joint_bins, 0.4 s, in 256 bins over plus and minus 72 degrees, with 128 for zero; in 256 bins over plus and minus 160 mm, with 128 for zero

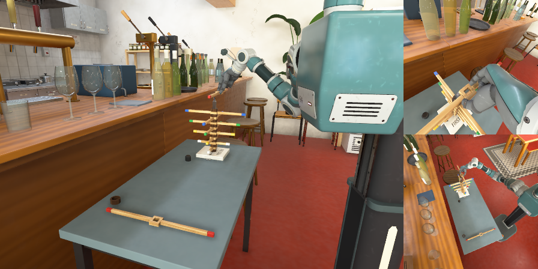R joints -19 57 65 94 45 -83 45, 342 -700 1080, 41 10 -91, 29 -96 3, 23, tips 15 20 125, 15 71 126, 6 45 64, -10 43 57, -21 42 52. Torso joints 732. Base. Camera 264 592 1215, 13 -95 -28, -99 -13 1

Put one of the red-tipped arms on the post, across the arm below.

130 130 118 127 125 131 135 20 128 128 128 128 128 128 128 128 128 128 128 128 128 128 128 128 128 128 128
